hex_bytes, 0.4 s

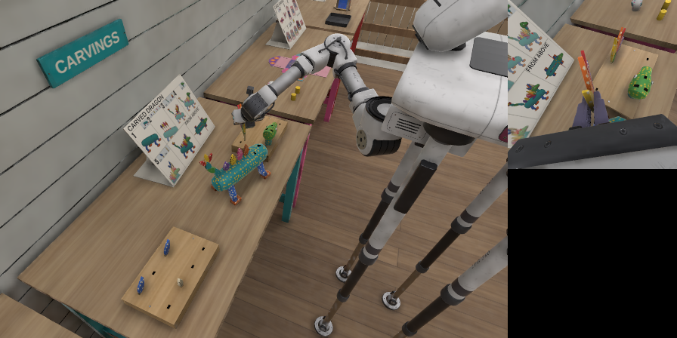R -28 724 966, -19 75 63, 96 0 29, 7. Base. Camera 933, 1 72 69, 100 -2 0

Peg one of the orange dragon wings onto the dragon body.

7927CB6559F88175B2FFF800800800
